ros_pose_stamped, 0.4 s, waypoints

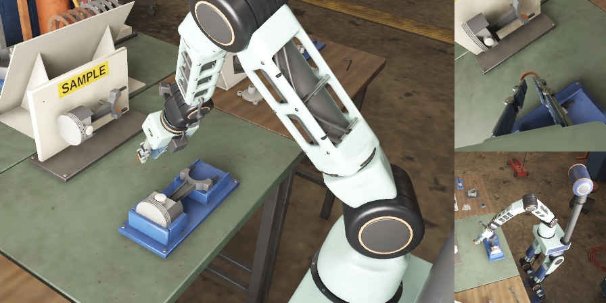R 567 -140 88, 52 -21 -83, -37 -93 0, 28. Base. Camera -18 589 788, 38 -71 -59, -85 -52 9
pose: {position: {x: 0.5671, y: -0.1397, z: 0.0885}, orientation: {x: 0.939, y: -0.178, z: 0.288, w: 0.055}}
gripper: {position: 0.0278}
base: {forward: 0.0000, left: 0.0000, turn_left: 0.000}

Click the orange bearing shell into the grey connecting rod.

pose: {position: {x: 0.5498, y: -0.1510, z: 0.0984}, orientation: {x: 0.957, y: -0.029, z: 0.290, w: 0.009}}
gripper: {position: 0.0279}
